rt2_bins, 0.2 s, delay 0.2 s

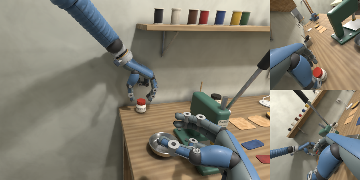R 617 -118 180, 0 100 0, 100 0 -1, 94, tips 26 15 198, 42 135 200, 11 135 199, -19 64 106. L 908 173 94, 4 5 -100, -73 68 0, 69, tips 27 -27 198, 42 -122 200, 11 -121 200, -18 -65 106. Camera 226 -229 480, 77 50 -40, 55 -83 2

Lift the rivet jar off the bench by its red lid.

0 128 128 128 128 128 128 98 128 128 128 128 128 128 128 128 128 128 128 128 128 128 126 128 128 128 164 128 126 128 128 131 128 128 131 128 128 128 128
